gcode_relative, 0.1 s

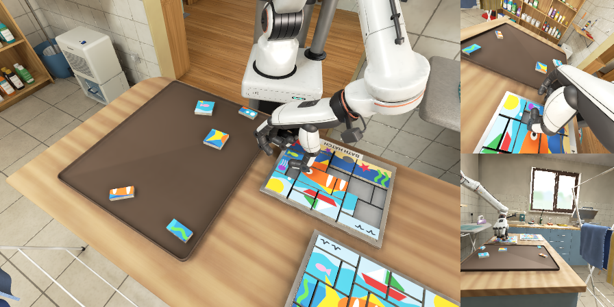R 558 54 30, 16 -8 -98, -42 -91 1, 24, tips 23 34 155, 23 99 157, 9 62 105, -14 57 94, -30 55 85. Base. Camera 951 10 526, -61 -13 -78, -20 98 0

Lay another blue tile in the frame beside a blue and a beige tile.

G91 G1 X-3.9 Y-12.7 Z3.4 A0.0 B-0.1 C-5.9 S30.2
